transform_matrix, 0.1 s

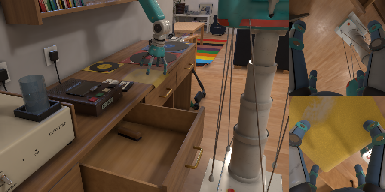R 107 -505 213, 0 -23 -97, 0 97 -23, 118, tips 0 -66 123, 65 0 123, 0 65 124, -66 0 123. L 418 -27 606, 0 0 -100, 0 -100 0, 126, tips 0 73 123, 73 0 123, 0 -73 123, -73 0 123. Camera 1247 -38 623, -83 -38 -42, -40 92 -3
right matrix: -1.000 -0.001 0.005 0.107 -0.002 0.973 -0.230 -0.505 -0.005 -0.230 -0.973 0.213; gripper: 0.118; thumb: 0.000 -0.066 0.123; index: 0.065 0.000 0.123; middle: 0.000 0.065 0.124; ring: -0.066 0.000 0.123
left matrix: 1.000 0.000 -0.003 0.418 0.000 -1.000 0.000 -0.027 -0.003 0.000 -1.000 0.606; gripper: 0.126; thumb: 0.000 0.073 0.123; index: 0.073 0.000 0.123; middle: 0.000 -0.073 0.123; ring: -0.073 0.000 0.123

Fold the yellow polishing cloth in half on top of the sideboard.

right matrix: -1.000 0.000 0.006 0.104 -0.002 0.922 -0.387 -0.476 -0.005 -0.387 -0.922 0.218; middle: 0.000 0.065 0.123
left matrix: 1.000 0.000 -0.004 0.418 0.000 -1.000 0.000 -0.027 -0.004 0.000 -1.000 0.605
